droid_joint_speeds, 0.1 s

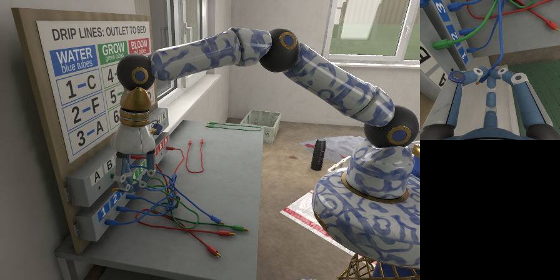R joints 22 54 43 58 -33 70 -103, 691 -10 189, 14 5 -99, -45 89 -2, 5, tips 0 -14 146, 5 6 144, -6 7 144. Torso joints 513. Base. Camera 608 530 529, -16 -90 -40, -98 18 0

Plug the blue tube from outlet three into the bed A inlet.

[-0.20, 0.09, -0.26, -0.23, 0.02, 0.06, 0.75, 0.92, 0.000, 0.000, 0.000, 0.000, 0.000, 0.000, 0.000, 0.000, 0.000, 0.000, 0.000, 0.000, 0.00]
